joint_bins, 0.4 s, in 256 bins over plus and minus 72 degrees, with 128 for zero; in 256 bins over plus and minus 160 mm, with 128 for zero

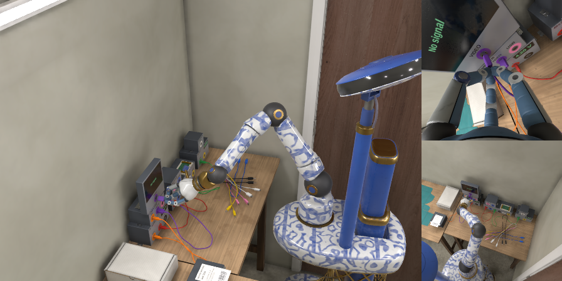R joints 26 33 59 113 66 -38 102, 653 155 1031, 82 5 -56, -56 -12 -82, 0, tips 0 -7 145, 6 1 148, -6 1 148. Torso joints 507. Base. Camera 140 1453 2189, 20 -82 -54, -98 -21 -4

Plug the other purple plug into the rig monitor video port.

127 129 127 127 128 128 127 14 128 128 128 128 128 128 128 128 128 128 128 128 128
